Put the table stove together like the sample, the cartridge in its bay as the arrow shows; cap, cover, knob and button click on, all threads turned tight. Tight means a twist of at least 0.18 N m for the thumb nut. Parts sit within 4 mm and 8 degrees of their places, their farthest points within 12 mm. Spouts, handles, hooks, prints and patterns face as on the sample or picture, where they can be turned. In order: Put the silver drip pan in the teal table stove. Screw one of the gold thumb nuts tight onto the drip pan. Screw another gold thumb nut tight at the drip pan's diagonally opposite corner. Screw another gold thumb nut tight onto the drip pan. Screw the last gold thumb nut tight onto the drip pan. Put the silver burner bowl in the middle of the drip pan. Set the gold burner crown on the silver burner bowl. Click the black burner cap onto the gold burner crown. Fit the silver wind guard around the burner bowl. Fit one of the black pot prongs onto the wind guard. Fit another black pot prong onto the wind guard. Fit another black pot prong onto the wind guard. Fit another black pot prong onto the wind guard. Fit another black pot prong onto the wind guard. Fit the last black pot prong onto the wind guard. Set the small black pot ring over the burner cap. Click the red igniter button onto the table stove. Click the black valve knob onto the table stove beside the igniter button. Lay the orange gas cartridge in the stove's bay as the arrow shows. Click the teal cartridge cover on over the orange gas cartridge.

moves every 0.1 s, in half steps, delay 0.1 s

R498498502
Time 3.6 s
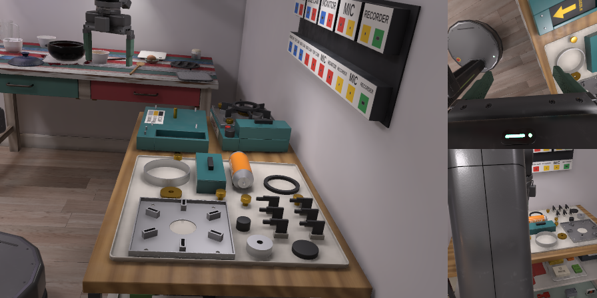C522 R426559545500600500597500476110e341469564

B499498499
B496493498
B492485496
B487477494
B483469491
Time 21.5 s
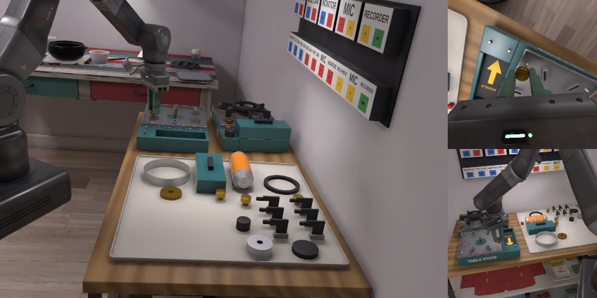C522 R453604576501600500440500580024e409479529

hold
hold
hold
R500504500
R500510502
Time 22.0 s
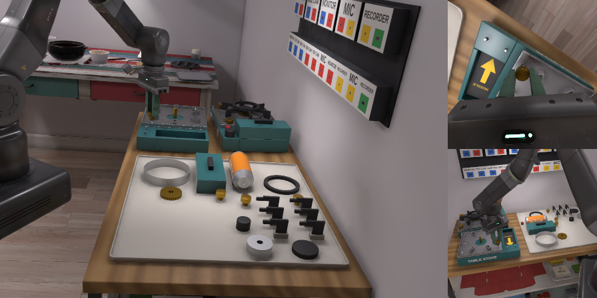C522 R453605577500600501436500577024e409480529

R500512500
R498510498
R498510498
R498510500500508500500
R500506498500548500500
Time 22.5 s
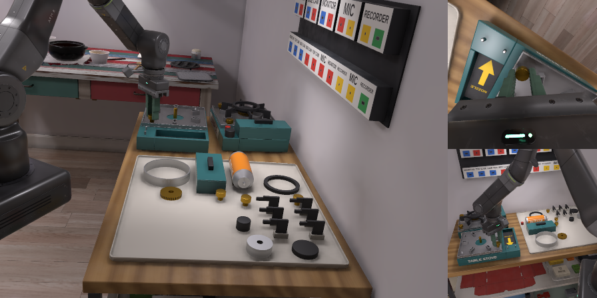C522 R453608577500600501437500578024e410481531

R498500498500592500500
R498500498500614500500
R498500498500618500500
R498500498500618500500
R498500498500616500500
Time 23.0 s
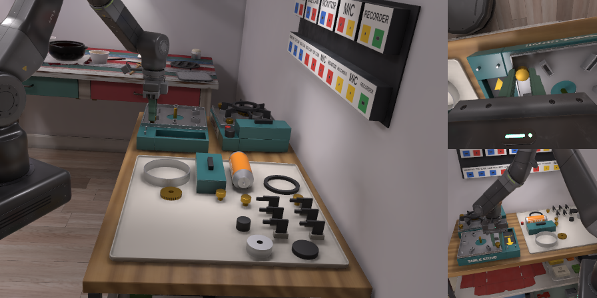C522 R453609577501600500521500598024e410481531

R498500500500616500500
R498500500500618500500
R498500500502618500500
R498500500502618500500
R500500500500618500500
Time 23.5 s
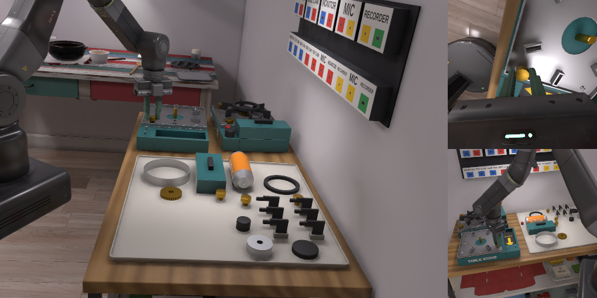C522 R453609577500600499596500527024e410481531

R500500500500616500500
R500500500502616500500
R500500500502618500500
R500500500500618500500
R500500500500618500500
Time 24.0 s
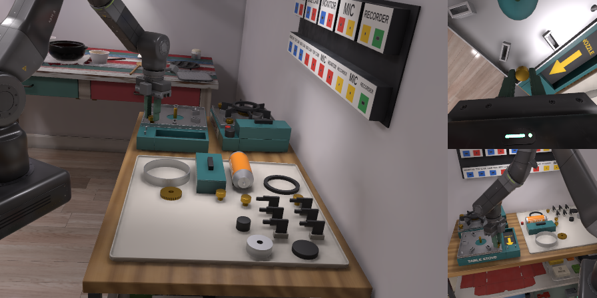C522 R453609577499600499569500427024e410482532

R500500500500618498500
R500500500500618498500
R500500500500616500500
R500500500500616500500
R500500498500618498500
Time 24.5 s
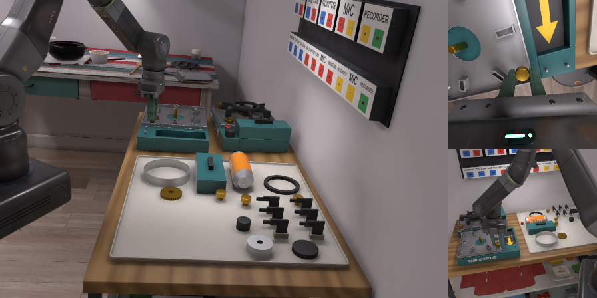C522 R453609577499600500468500405024e410481531

R500500498500618500500
R500500498500618500500
R500500498500618500500
R500500498500616500500
R500500498500608500500
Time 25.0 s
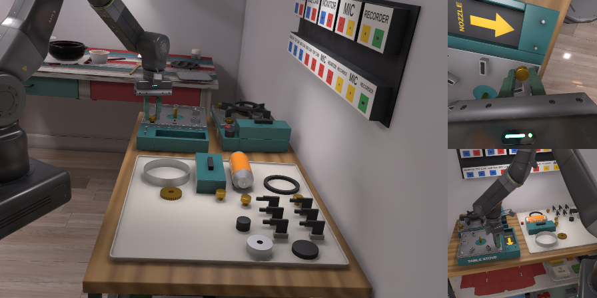C522 R453609577500600501401500485024e410481531

R500500498500570500500
hold
hold
hold
R498500498500500500510
R498500498500500500509
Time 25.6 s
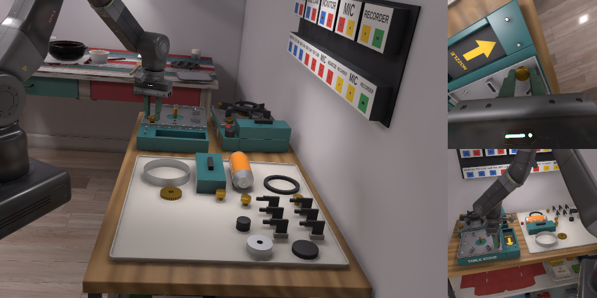C522 R453609577500600501404500526024e410481531

hold
hold
R500498498500474500500
R500498500500426500500
R500498500500392498500
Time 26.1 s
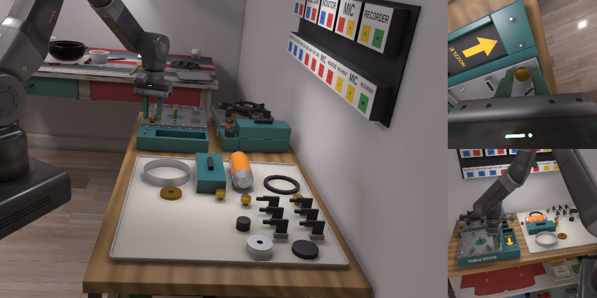C522 R453609577500600500400500502033e410481531

R498498498500382498500
R498496498500380500500
R498496498500378500500
R500498498500378500500
R500500498500380500500
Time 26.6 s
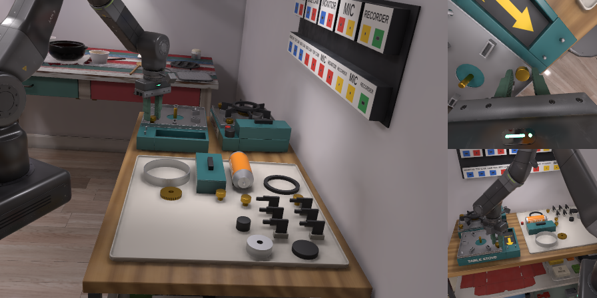C522 R453608577500600501455501411033e410481531

R500500500500380500500
R498498500500380498500
R498498498500380498500
R498498498500380500500
R500498498498380500500
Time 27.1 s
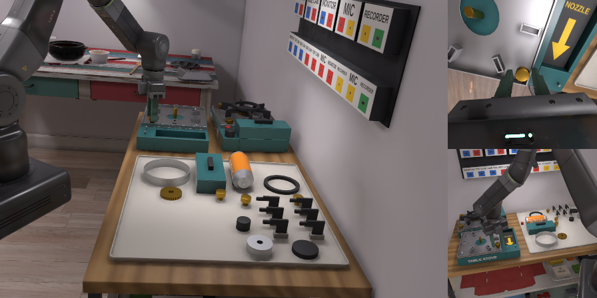C522 R453609577500600501560500420033e410481531

R500500500498380500500
R498500500500378500500
R498498498500378500500
R498498498500380500500
R498498500500380500500
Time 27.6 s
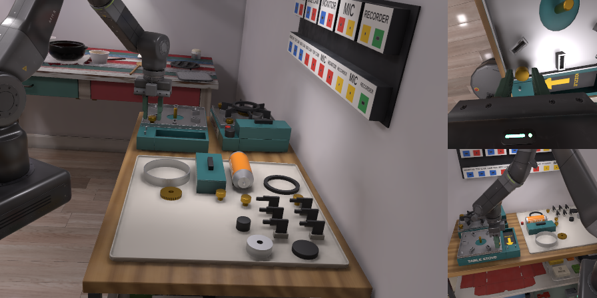C522 R453609577500600500598500519033e410481531

R500498500500380500500
R500498498500380500500
R500500498500380500500
R498500498502380500500
R498498498502378500500
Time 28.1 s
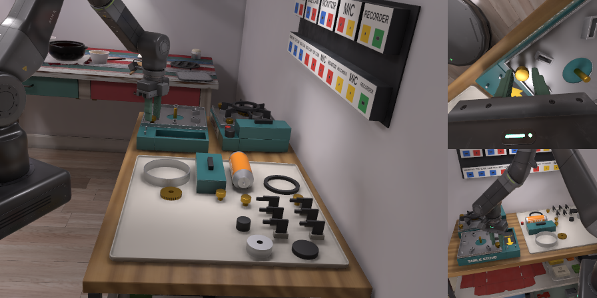C522 R453609577500600500526500597033e410481531

R498498498500378500500
R500498500500380500500
R500498500500380500500
R498498498500406500467
R498498498500454500500
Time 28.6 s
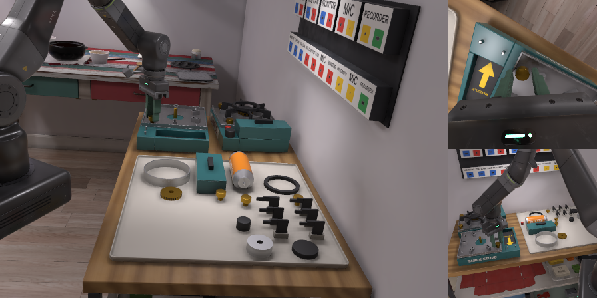C522 R453609577500600500429500570033e410481531

hold
hold
hold
hold
R500500498500526500500
R500500498500574498500
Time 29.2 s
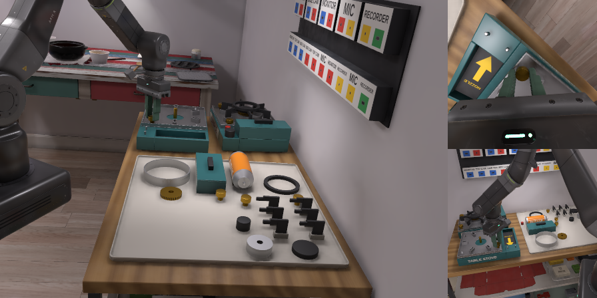C522 R453608577500600499430500572024e410481531

R500500498500608498500
R500500500500620500500
R500500500500620500500
R500500500500620498500
R500500498500620498500
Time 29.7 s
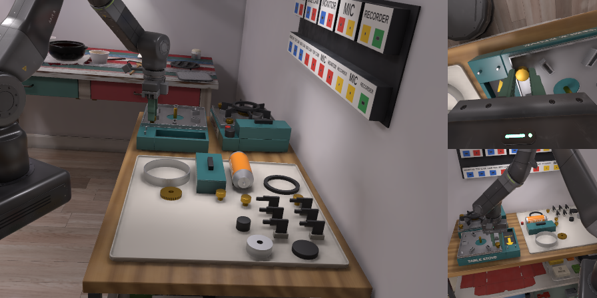C522 R453609577500600500529500596024e410481531

R500500498500620500500
R500500500500622500500
R500500500500622498500
R500500500500620500500
R500500500500620500500
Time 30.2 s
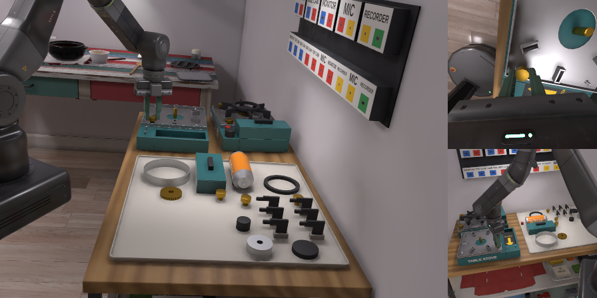C522 R453609577500600500599500515024e410482532

R500500500500620498500
R500500500500620498500
R500500500500620498500
R500500500500620498500
R500500500500622498500
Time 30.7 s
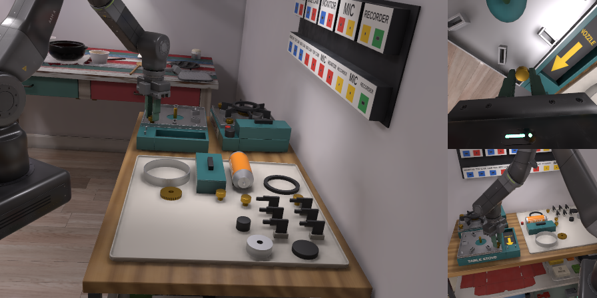C522 R453609577500600500557500418024e410482532

R500500498500622498500
R500500498500620498500
R500500498500620500500
R500500500500620500500
R500500500500620500500
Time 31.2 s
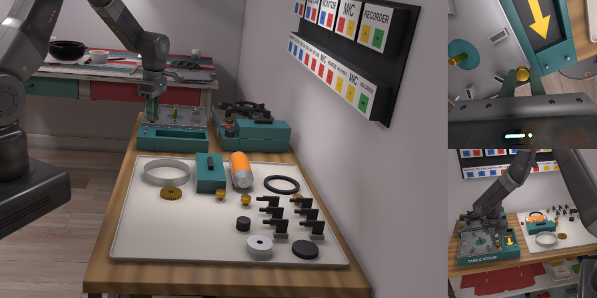C522 R453609577500600500451500413024e410481531

R500500498500620500500
R500500498500622500500
R500500498500622500500
R500500498500620500500
R500500498500594500510
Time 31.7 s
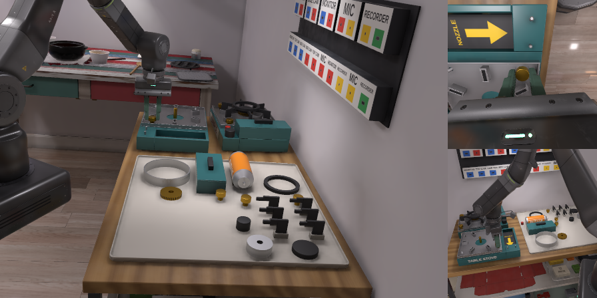C522 R453609577500600500400500506024e410481531

R500500498500546500509
R500500498500512500500
hold
hold
R498498500
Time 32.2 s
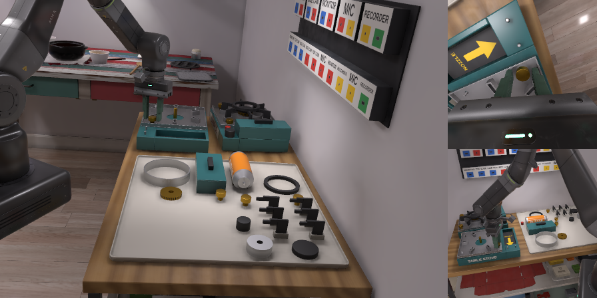C522 R453609577500600500404500527033e410482532

hold
hold
R498498498
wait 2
R500498498500450500500
R500498498500400500500
R498500500500382500500
R498500500500380500500
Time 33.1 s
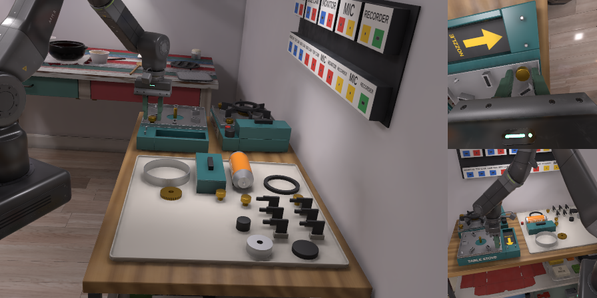C522 R453609577500600500402500480033e410481531

R498498498500380500500
R500498498500380500500
R500498498500380500500
R500500500500380500500
R498498498500380500500
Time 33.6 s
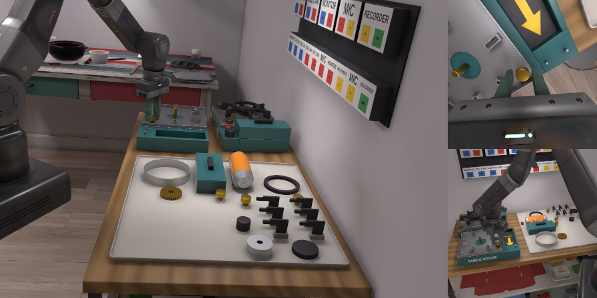C522 R453609577500600500475500403033e410482532

R498498498500378500500
R498498498500378500500
R498500500500380500500
R500500500500380500500
R500498498500380500500
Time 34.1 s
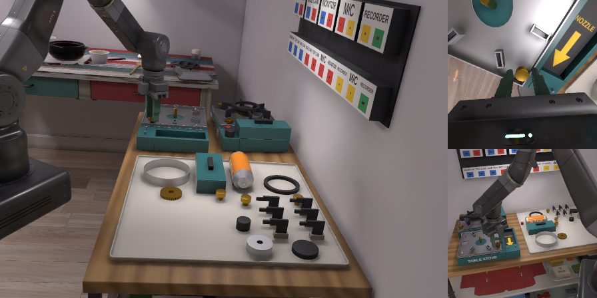C522 R453609577500600500576500435033e410482532

R498498498500380500500
R498498498500380500500
R498500500500380500500
R500500500500380500500
R500498498500378500500
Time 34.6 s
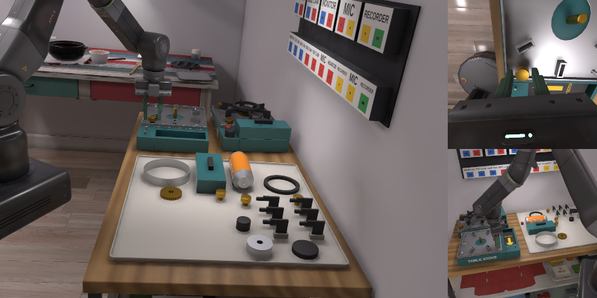C522 R453609577500600500592500540033e410482532

R500498498500378500500
R498498498500380500500
R498498500500380500500
R498498498502380500500
R500498498502380500500
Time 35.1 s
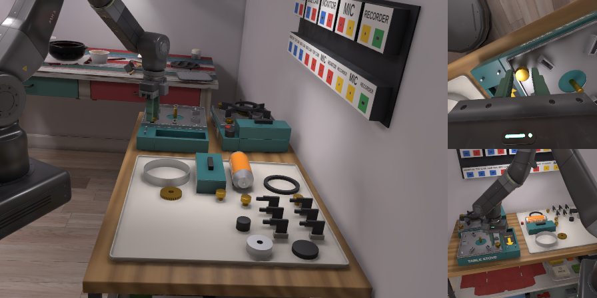C522 R453609577500600499503501600033e410482532

R500498498500380500500
R498500500500388500467
R498500500500428500500
hold
hold
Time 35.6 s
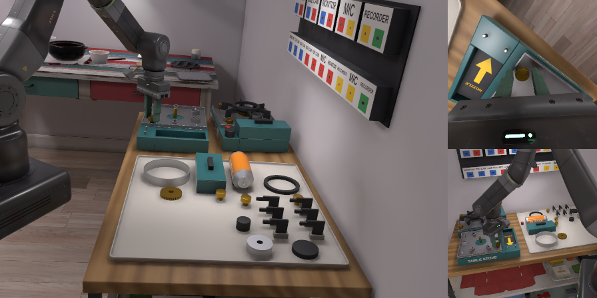C522 R453609577500600500425500566025e410482532

hold
hold
R498498498500508500500
R498498498500548500500
R498498498500594500500
R498498498500616500500
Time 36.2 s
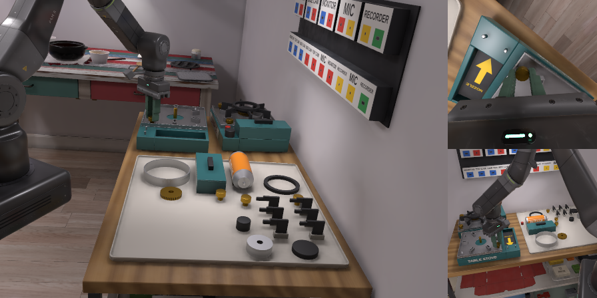C522 R453609577500600500444500583023e410482532

R498498498500620498500
R498498498500620498500
R498498498500622500500
R498498500500622500500
R498498500500620500500
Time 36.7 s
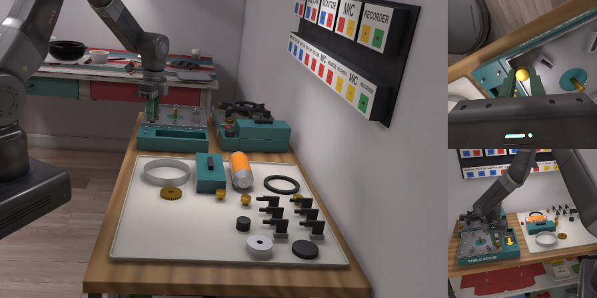C522 R453609577500600500550500587024e410481532

R498498500500620500500
R500498500502620500500
R500498500502620500500
R500498500500622500500
R500498500500622500500
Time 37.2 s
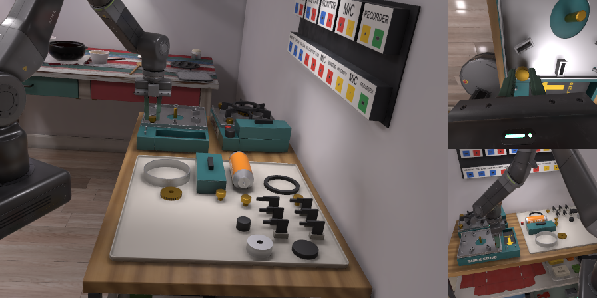C522 R453609577500600500600500493024e410482532

R500498500500620500500
R500498500500620498500
R500498500500620498500
R500498500500620498500
R500498500500620498500
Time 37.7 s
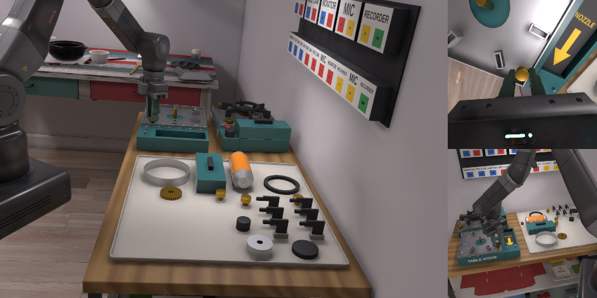C522 R453609577500600500538500407024e410482532

R500498500500622498500
R500498498500622498500
R500498498500620500500
R500498498500620500500
R500498498500620500500
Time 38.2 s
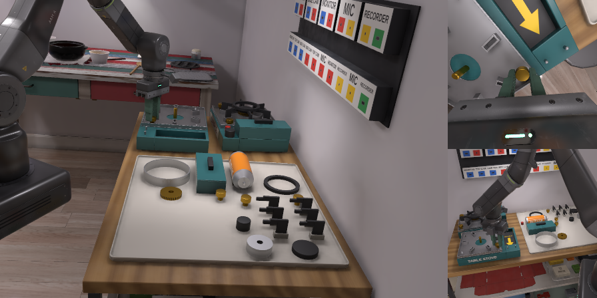C522 R453609577500600500433500426024e410482532

R500498498500620500500
R500498498500622500500
R500498498500614500510
R500498498500570500509
R500498498500526500500
